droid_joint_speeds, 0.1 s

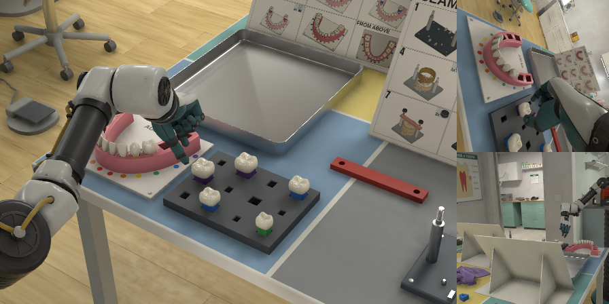R joints 7 47 101 44 -63 -22, 488 -468 98, 13 -29 -95, 91 42 0, 20, tips 15 23 124, 15 71 126, 6 44 74, -10 40 66, -21 39 60. Torso joints 412. Base. Camera -440 -964 884, 73 32 -60, 39 -92 -2

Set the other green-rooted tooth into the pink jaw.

[-0.26, 0.37, -0.15, -0.13, 0.28, 0.77, 0.79, 0.000, 0.000, 0.000, 0.000, 0.000, 0.000, 0.000, 0.000, 0.000, 0.000, 0.000, 0.000, 0.000, 0.000, 0.000, 0.000, 0.000, 0.000, 0.00]
